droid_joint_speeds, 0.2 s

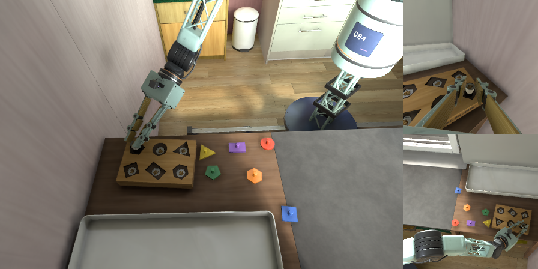R joints 17 71 78 129 35 27, 1179 -200 98, 83 21 -51, 25 -97 1, 29. Torso joints 290. Base. Camera 1230 319 775, -31 -47 -83, -80 60 -4

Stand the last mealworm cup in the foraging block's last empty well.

[0.00, 0.07, -0.05, 0.02, 0.01, -0.02, 0.85, 0.000, 0.000, 0.000, 0.00]
